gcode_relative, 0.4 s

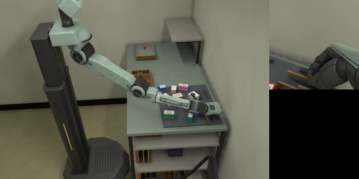R 876 -154 50, 16 46 -87, 98 -2 17, 0, tips 20 46 150, 32 65 151, 9 65 150, -14 48 80. Base. Camera 359 -1313 1178, 1 79 -61, 100 -5 -5

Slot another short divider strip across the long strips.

G91 G1 X0.0 Y0.2 Z4.5 A0.0 B0.0 C0.0 S0.0
M100 (thumb) 1.2 12.5 -5.5
M100 (index) -1.8 -6.1 -2.3
M100 (middle) -1.0 -4.2 -3.2
M100 (ring) 0.0 -0.2 -4.2
